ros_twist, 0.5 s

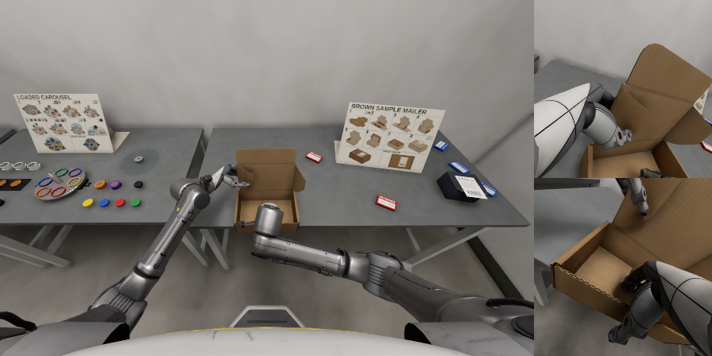R 473 6 23, -9 0 -100, 99 -6 -9, 82, tips 11 2 134, 24 100 135, 6 100 135, -11 101 131. L 597 78 147, 2 -87 -50, -100 -3 0, 17, tips 16 -36 133, 24 -69 135, 6 -69 134, -11 -74 131. Base. Head 0 50. Camera 128 1 722, 64 0 -77, 0 -100 0

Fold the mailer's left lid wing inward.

right_twist: {linear: {x: 0.000, y: -0.001, z: 0.000}, angular: {x: 0.00, y: 0.00, z: 0.00}}
right_gripper: {position: 0.086}
right_thumb: {thumb_x: 0.000, thumb_y: 0.000, thumb_z: 0.000}
right_index: {index_x: 0.000, index_y: 0.000, index_z: 0.000}
right_middle: {middle_x: 0.000, middle_y: -0.002, middle_z: -0.001}
right_ring: {ring_x: 0.000, ring_y: 0.000, ring_z: 0.000}
left_twist: {linear: {x: 0.000, y: -0.001, z: 0.000}, angular: {x: 0.00, y: 0.00, z: 0.00}}
left_gripper: {position: 0.000}
left_thumb: {thumb_x: 0.001, thumb_y: -0.012, thumb_z: -0.002}
left_index: {index_x: 0.001, index_y: 0.009, index_z: -0.002}
left_middle: {middle_x: 0.000, middle_y: 0.006, middle_z: 0.000}
left_ring: {ring_x: 0.000, ring_y: 0.004, ring_z: 0.000}
cmd_vel: {linear: {x: 0.000, y: 0.000}, angular: {z: 0.000}}
head: {pan: 0.00, tilt: 0.00}
